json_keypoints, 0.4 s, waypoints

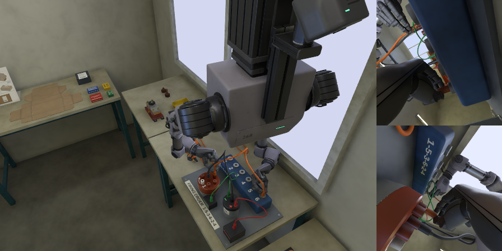R -170 -73 971, 99 -8 -10, 8 100 0, 4, tips 14 36 124, 21 57 125, 5 54 126, -12 41 57, -27 39 52. L 2 109 929, 96 -24 -15, 21 96 -15, 8, tips 10 -35 125, 21 -58 126, 5 -58 126, -12 -43 56, -28 -40 51. Base. Camera 624 -407 1983, -74 20 -64, 31 95 -6
{"right": {"points": [-288.7, -63.9, 982.7, -170.5, -85.2, 971.3, -168.7, -60.9, 971.2], "thumb": [14.2, 36.2, 124.1], "index": [21.3, 57.1, 125.0], "middle": [5.0, 53.9, 125.8], "ring": [-11.6, 41.0, 57.2], "little": [-27.4, 38.7, 52.1]}, "left": {"points": [-113.6, 137.2, 947.8, 4.5, 122.1, 927.1, -1.5, 95.3, 931.4], "thumb": [9.6, -35.4, 124.6], "index": [21.4, -58.1, 125.9], "middle": [5.0, -58.3, 126.2], "ring": [-11.8, -42.8, 55.6], "little": [-27.8, -40.5, 50.5]}, "base": [0.0, 0.0, 0.000]}

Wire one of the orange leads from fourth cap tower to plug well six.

{"right": {"points": [-290.2, -65.4, 974.6, -171.8, -84.6, 964.1, -170.2, -64.7, 964.1], "thumb": [22.1, 81.8, 96.1], "index": [19.3, 34.2, 114.0], "middle": [5.0, 28.9, 109.8], "ring": [-11.6, 42.5, 55.9], "little": [-27.2, 38.9, 51.6]}, "left": {"points": [-115.6, 137.0, 942.6, 1.2, 118.6, 920.0, -3.0, 99.3, 922.6], "thumb": [22.0, -84.8, 93.9], "index": [19.4, -31.3, 112.8], "middle": [5.0, -32.9, 111.1], "ring": [-11.6, -42.4, 55.9], "little": [-27.6, -40.6, 50.5]}, "base": [-0.3, -0.1, 0.000]}
